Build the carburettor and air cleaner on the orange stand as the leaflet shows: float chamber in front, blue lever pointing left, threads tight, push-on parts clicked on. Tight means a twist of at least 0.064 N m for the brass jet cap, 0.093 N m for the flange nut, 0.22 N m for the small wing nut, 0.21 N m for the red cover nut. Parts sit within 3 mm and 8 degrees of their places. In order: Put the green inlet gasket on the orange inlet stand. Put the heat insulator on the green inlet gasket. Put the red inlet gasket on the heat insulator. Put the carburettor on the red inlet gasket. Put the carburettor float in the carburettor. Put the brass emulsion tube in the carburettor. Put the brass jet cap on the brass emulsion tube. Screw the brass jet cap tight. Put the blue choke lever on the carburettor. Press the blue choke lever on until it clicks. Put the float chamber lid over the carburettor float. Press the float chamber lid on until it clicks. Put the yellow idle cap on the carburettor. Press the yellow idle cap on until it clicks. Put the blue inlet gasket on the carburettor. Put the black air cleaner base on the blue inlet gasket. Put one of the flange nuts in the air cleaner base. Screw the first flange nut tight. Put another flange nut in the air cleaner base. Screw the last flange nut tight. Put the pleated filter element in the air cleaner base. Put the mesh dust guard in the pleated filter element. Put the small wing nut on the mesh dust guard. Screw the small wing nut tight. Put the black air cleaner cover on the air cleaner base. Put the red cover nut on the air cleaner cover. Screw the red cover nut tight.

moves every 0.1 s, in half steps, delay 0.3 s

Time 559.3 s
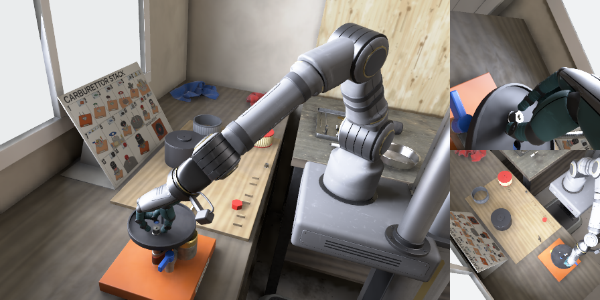C529 R480616371501599517400500503010t513523605i513556605m505536562e565529398

hold
R500500504500484500500
R501500504500472500500
R501500504500470500500
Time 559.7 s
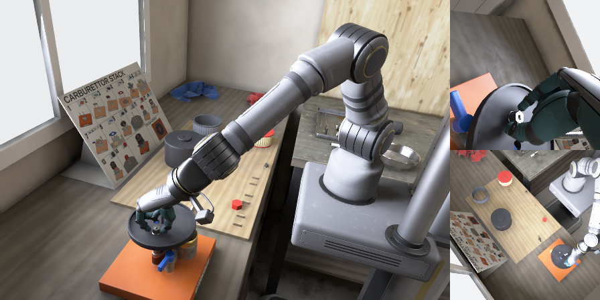C529 R480616371501599517400500503010t513523605i513556605m505536562e565529398

R501500502
hold
hold
hold
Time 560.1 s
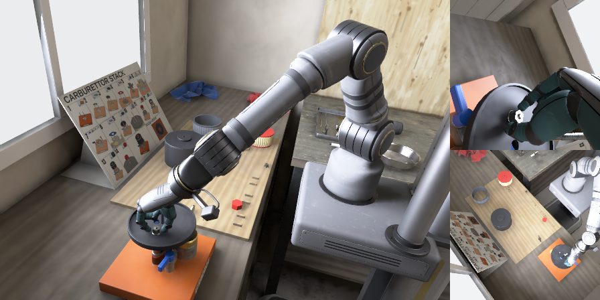C529 R480616371499599517400500491010t513523605i513556605m505536562e566528400

hold
Rt500505500i500496500
hold
Rt500505500
Rt500505500i500496500
Rt500500499
